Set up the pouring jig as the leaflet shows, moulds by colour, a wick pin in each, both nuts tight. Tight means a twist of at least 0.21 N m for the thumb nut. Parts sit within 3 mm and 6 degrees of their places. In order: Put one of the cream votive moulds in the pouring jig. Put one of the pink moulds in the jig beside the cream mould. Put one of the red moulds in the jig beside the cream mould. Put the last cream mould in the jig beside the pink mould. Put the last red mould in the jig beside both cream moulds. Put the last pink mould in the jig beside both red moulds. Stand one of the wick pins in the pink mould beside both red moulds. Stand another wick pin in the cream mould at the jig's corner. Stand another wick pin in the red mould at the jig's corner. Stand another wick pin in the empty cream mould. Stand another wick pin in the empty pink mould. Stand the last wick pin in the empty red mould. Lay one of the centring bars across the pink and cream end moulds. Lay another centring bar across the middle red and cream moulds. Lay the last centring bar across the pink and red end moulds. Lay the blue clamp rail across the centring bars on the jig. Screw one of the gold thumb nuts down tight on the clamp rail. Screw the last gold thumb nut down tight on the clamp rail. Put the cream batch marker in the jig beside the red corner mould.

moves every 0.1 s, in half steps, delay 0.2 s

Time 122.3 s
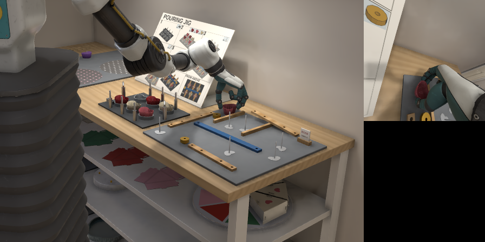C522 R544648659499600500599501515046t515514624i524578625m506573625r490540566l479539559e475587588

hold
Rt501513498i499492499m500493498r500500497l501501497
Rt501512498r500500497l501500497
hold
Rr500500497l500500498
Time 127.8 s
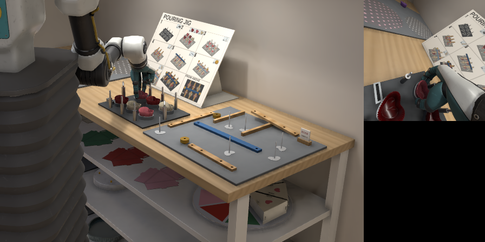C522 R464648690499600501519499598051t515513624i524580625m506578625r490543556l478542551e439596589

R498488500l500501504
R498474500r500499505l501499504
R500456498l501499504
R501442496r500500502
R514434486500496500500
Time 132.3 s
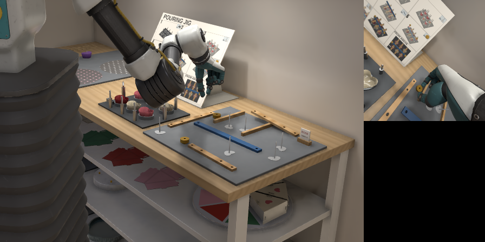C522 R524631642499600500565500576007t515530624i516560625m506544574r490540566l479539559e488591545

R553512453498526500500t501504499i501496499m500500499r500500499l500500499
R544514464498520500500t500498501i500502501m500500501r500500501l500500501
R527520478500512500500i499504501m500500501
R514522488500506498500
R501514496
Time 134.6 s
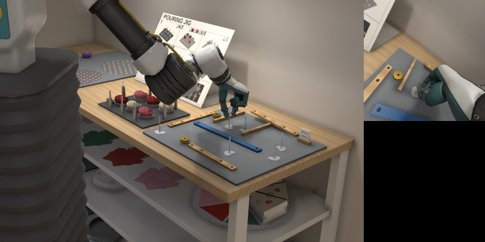C522 R541643628499600500583501556004t515533624i516560625m506543574r490540566l479539559e493587538

R498496500t500504500i501495500
hold
Ri501495500
Rt499503500i500495500
Rt499503501i500495500
Rt499503500
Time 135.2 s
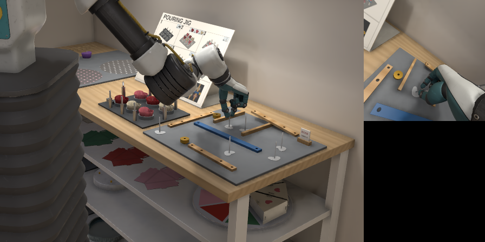C522 R541644628499600500583500556000t516536624i516555626m506543574r490540566l479539559e493587538

Rt500501500
Rt501503498i501497499m500500498r500500499l500500499
Rm500500497r500500498l500500498
Rr500500497
Rt500504500i500499500m500500498
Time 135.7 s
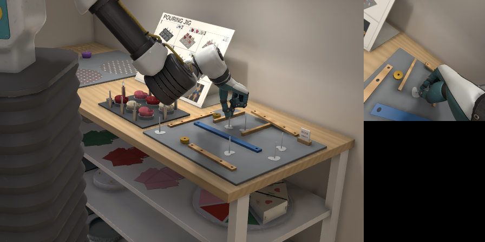C522 R541644628499600500583500556000t515537625i517551626m506543574r490540566l479539559e493587538

R498496500t500504500l501500499
Rm500500499
hold
hold
hold
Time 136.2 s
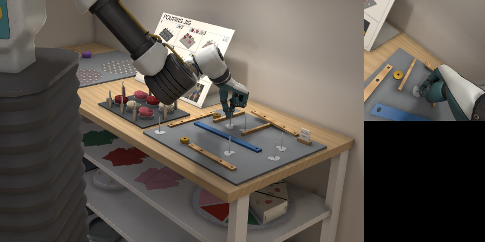C522 R541644628499600500583500556000t515539624i517550625m506543571r490540563l479539557e493587538

Rt501502499i500498499
Rt500498499i499503500m500500501r500500501l500500501
Rt501494500i499510501m500500503r500500502l500500502
Rt501493500i499511500m500500504
Rm500500502r500500502l500500502
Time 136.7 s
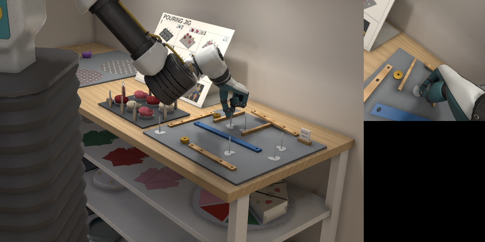C522 R541644628499600500583500556000t515539624i517551625m506543571r490540563l479539557e493587538

Rt500497500m500500501
hold
hold
R498490500
R498474500
R500468500498500498500
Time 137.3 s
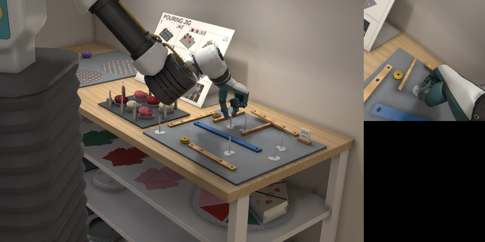C522 R541643628499600500583500556006t515532624i516562625m506543574r490540566l479539560e493587538

R500474502
R500484502
hold
R498494500
hold
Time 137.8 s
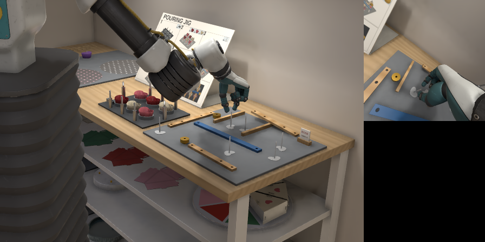C522 R542638628500600500583500556006t515532624i516562625m506543574r490540566l479539560e496584537

hold
hold
R502496502500504500500t500503499i500498499
R504496503500508500500m500500498r500500499l500500498
R504496501t500502500m500500499r499500500l500500499
R500498500m500500498r500500499l500500499
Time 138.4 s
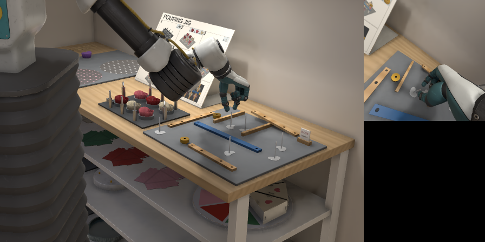C522 R542638628500600500584500555005t515532624i516561625m506543574r490540566l479539560e496584537

Rm500500498r500500498l500500499
hold
Rm500500498l501500499
Rr500501499l501500499
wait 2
R500510500
R500522500502502500500
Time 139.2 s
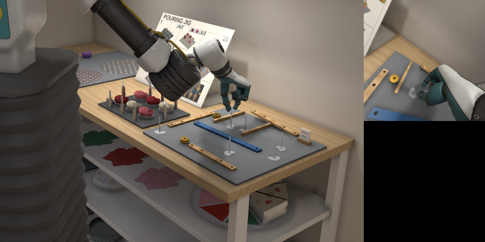C522 R542638628500600500585500553003t515534624i516560624m506544571r490541563l479539557e496585538

R498526500
R498518500
R498510500
hold
hold
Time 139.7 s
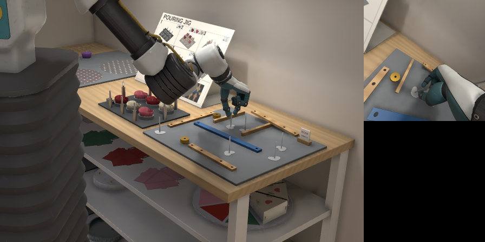C522 R543643628500600500585500552003t515534624i516560624m506544571r490541563l479539557e493587539

hold
Rt500504500i500499501m500500504r500499503l500500503
hold
Ri500498501
Rt499503500i500496500
Rt499503500i500495500
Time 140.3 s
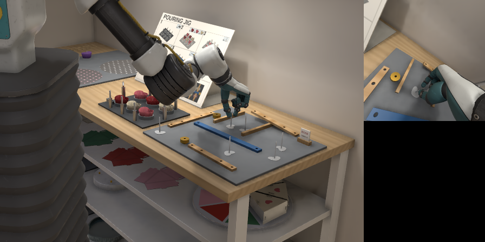C522 R543644628500600501585500552000t515537624i516559625m506544574r490540565l479539559e493587539

Rt500503500i501495500
Rt500504500i500495500
Rt500501499i500498499
Rt501502499i501497498m500500498r500500499l500500499
Rt501505499i501495498m500500497r500501498l500500498
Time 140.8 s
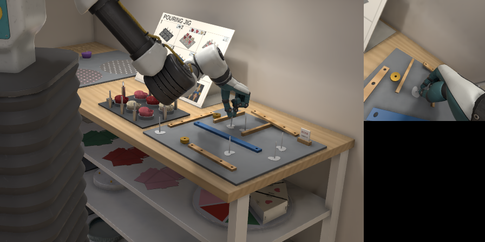C522 R543643628500600501585500552000t515539624i516555626m506544574r490540566l479539560e493587539

hold
Rm500500498r500501498l500500498
hold
Rt500503500i499502501m500500501r500500501l500500501
Rm500500502r500499502
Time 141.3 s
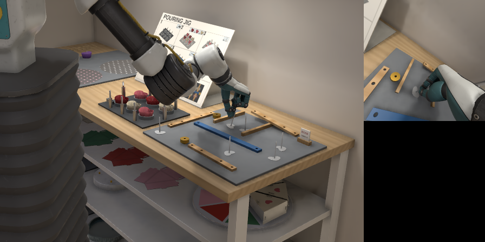C522 R543644628500600501585500552000t515540625i517549625m506544571r490541563l478539557e493587539

Ri500501500
Rt501505498i500498499m500500502
Rm500500501
Rt501504499i500501500
Rt501501500i499504501
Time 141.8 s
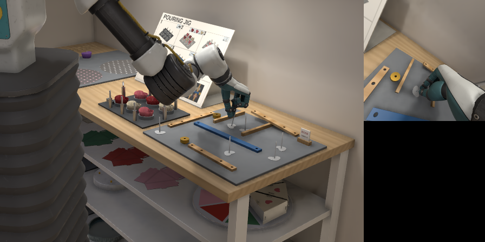C522 R543644628500600501585500552000t514539625i517550625m506544573r490540565l478539559e493587539

Rt501496499i499509501r500500501l501500501
Rt501493499i498512501m500500501
Ri498513501
Ri499508499
Ri500503499
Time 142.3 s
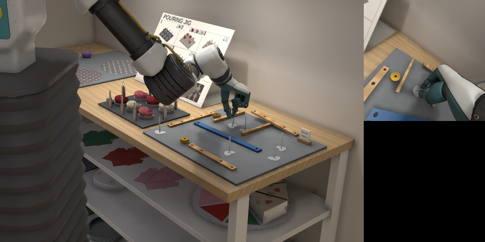C522 R543644628500600501585500552001t515535624i516557627m506544574r490540566l479539559e493587539

Ri500500499
R498494502
R498480502
R498468502
R498468500
R496480499498498500500
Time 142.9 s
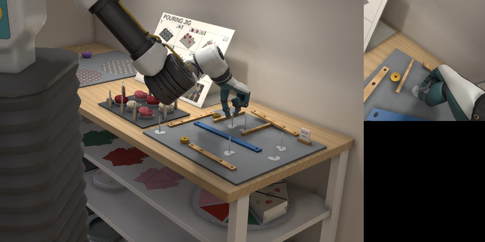C522 R543642628500600501585500552006t515532624i515562625m506544575r490540566l479539559e493587539

R498488502
R498492502
hold
hold
hold
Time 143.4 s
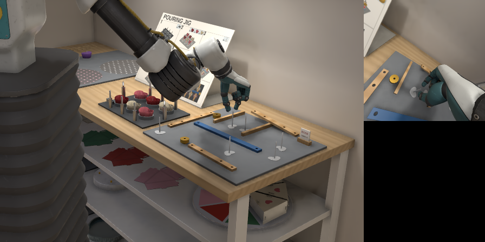C522 R543638628500600500585500553006t515532624i515562625m506544575r490540566l479539559e496585538

hold
R502498500500508500500t500501500
R504498501500514500500t500503499i500498499m500500498r500500499l500500499
R504498503500516500500t500501500i500501500m500499500r499500500l500499500
R502496502500512500500t500503500i500498500m500500499r500500499l500500499
Rt500502500m500500498r500500498l500500499
R500498500m500500497r500501498l500501498
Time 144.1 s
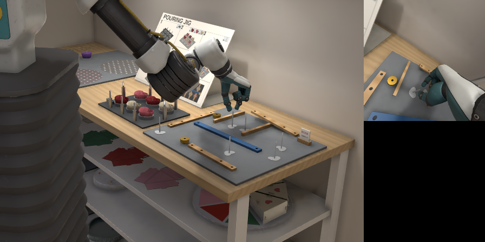C522 R543638628500600500588500547004t515533624i516561625m506544574r490540565l479539559e494586540

Rt500498500i500500501m500500501r500500501l500500501
Ri500501500
Ri500501500
hold
hold
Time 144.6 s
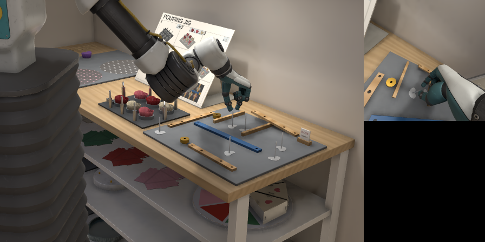C522 R544638628500600500590500544003t515534624i516560626m506544573r490540565l479539558e494586541

R498510500500502498500
R498522500
R498524502
R498516502
R498508500
hold
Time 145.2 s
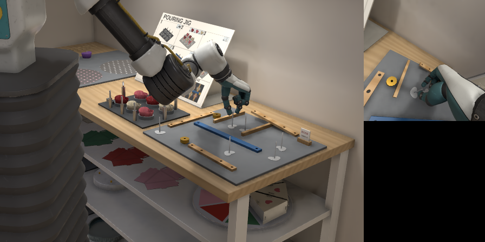C522 R544642629500600500590500543004t515533624i516560625m506544574r490540566l479539559e491589542

R498498500
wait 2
Rt500505500i500496500
hold
Rt500505500i500495500
Rt500504500i500495500
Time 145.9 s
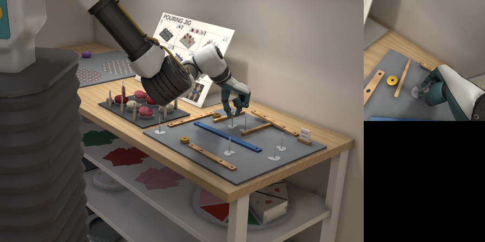C522 R544643629500600500590499543003t515534624i516560625m506544574r490540566l479539559e491589542

Rt500504500i500495500
Rt500504500i501495500
Rt501503499i501497499m500500499
Rm500500498r500500498l500500498
Rm500500497
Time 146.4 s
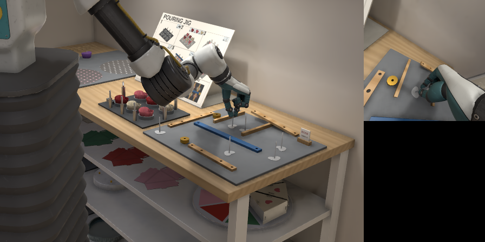C522 R544643629500600500590499543000t515539625i516554626m506544574r490540566l479539559e491589542

Rt500502499i500498499r500501498
Rm500500498r500501498l501500499
hold
hold
R498486500
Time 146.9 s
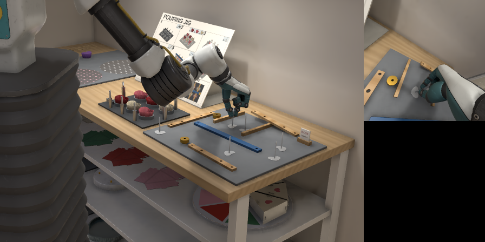C522 R544643629500600500590499543000t515539624i517554626m506544571r490541563l479539557e491589542

R494474501498498500500
R480462515500492500500
R461458531500482500500
R439456548500472500500
R423458558500466500500
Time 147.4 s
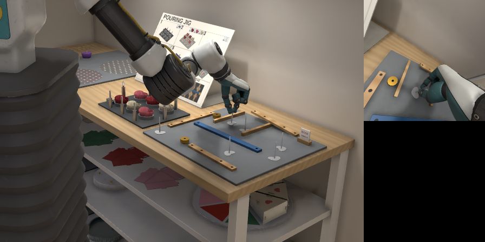C522 R542640629500600500589500545000t515539624i516554626m506544571r490541563l479539557e492588542

R416460563500462498500
R416460567500460498500
R416464565500460500500
R416464565502460500500
R416466563502462500500
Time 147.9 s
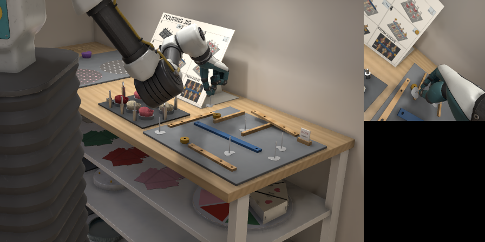C522 R524630644502600500572499569000t515539624i516554626m506544570r490541563l479539557e485594549

R416464565502462500500
R416472563500460500500
R416478565500460500500
R416488563502462500500
R414496564502460500500
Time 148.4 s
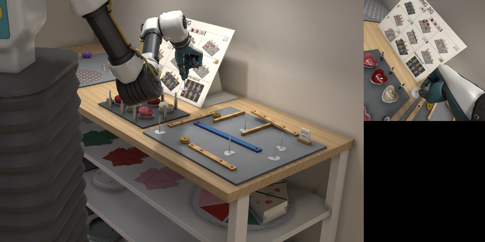C522 R503622660502600501544498590000t515539624i516554626m506544570r490541563l479539557e471599564

R414508560502460500500
R416516561502462500500
R418528561502462500500
R421538557502464498500
R430542549502468498500
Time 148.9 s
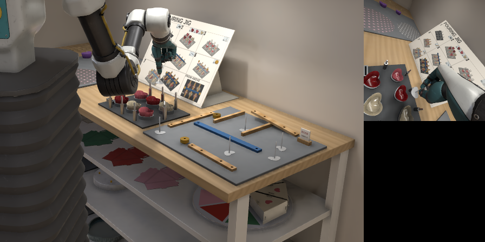C522 R481623677501600502511497599000t515539624i516554626m506544570r490541563l479539557e456599579

R442540540502474500500
R464536525502484500500
R482532512502492500500
R494518501
R496504499
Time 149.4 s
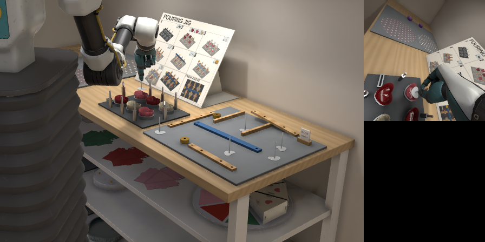C522 R466634689501600503485497599000t515539624i516554626m506544570r490541563l479539557e446596589

hold
hold
R498496498
hold
hold
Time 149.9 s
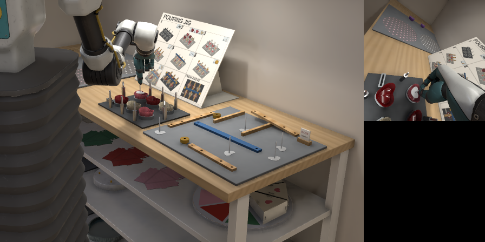C522 R465636689500600504484496599000t515539624i516554626m506544570r490541563l479539557e446596589

hold
hold
R499496496
hold
hold
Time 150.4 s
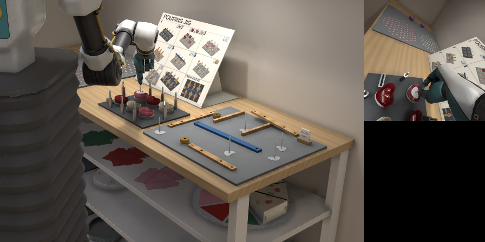C522 R465636689500600504484496599000t515539624i516554626m506544570r490541563l479539557e446596589

hold
R496502497502496500500
R496508497504494499500
R498516498506494499500
R498520498506494501500
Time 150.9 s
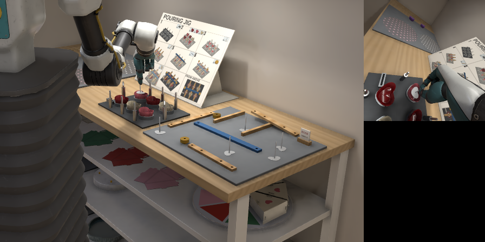C522 R465637689500600504483496598000t515539624i516554626m506544570r490541563l479539557e446596588

R498522498
R498520498
R498512498500500498500
hold
hold
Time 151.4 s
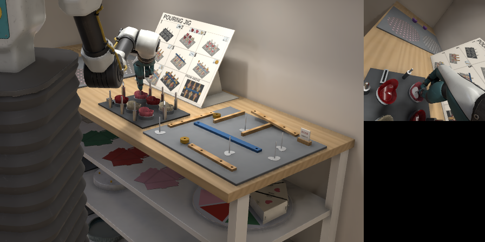C522 R465642689500600508479492597000t515539624i516554626m506544570r490541563l479539557e447597587

hold
Rt500501500i500499500
R498496500t501500500i500499500
Rt500498500i500502500
Rt500496500i500504500
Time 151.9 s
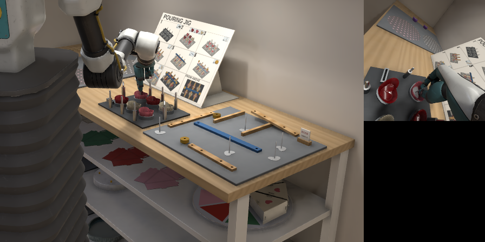C522 R465643689501600508479493597000t515539624i516554626m506544570r490541563l479539557e447597586

Rt500495500i500505500
Rt500497500i499505500m500500501r500500501l500500501
Rt500498500m500500502r500500502
Rl500500502
R498488498m500500502r500500502
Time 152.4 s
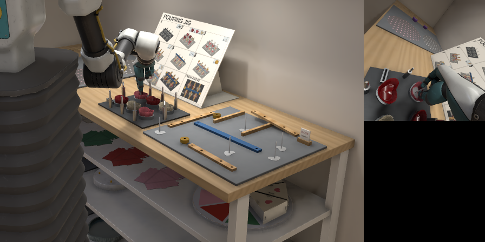C522 R465643689501600508479493597003t515534624i516559626m506544571r490541563l479539557e447597587

R498474498
R501458496500502500500m500500502r500499501l500500501
R507444491500504500500
R528448476500512500500
R557462454498526500500
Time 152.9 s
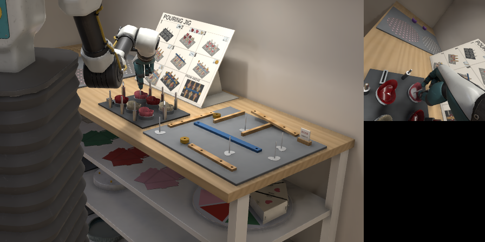C522 R465640689500600508479493598004t515533624i516561626m507544573r490541565l479539559e447597587

R576478438498536502500
R582486433498538502500
R584488433498538500500
R584490433496540499500
R580492435496540499500
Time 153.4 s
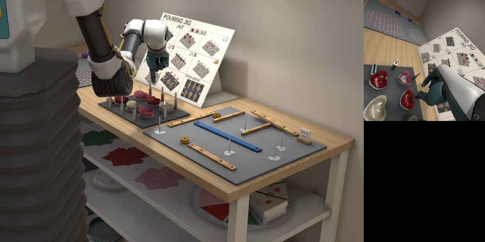C522 R480631677501600507502493600004t515533624i515561626m507544574r490540566l479539560e455601576

R580494435498538500500
R582496433498538502500
R584498433498538502500
R584502433498540502500
R582502435498540500500
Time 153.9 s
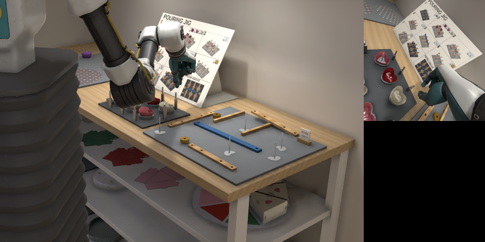C522 R502630660502600504536496593004t515533624i515561626m507544574r490540566l479539560e471600561

R582502433498540500500
R582504433498538502500
R582506433498538502500
R584506433498540502500
R584506435498540502500
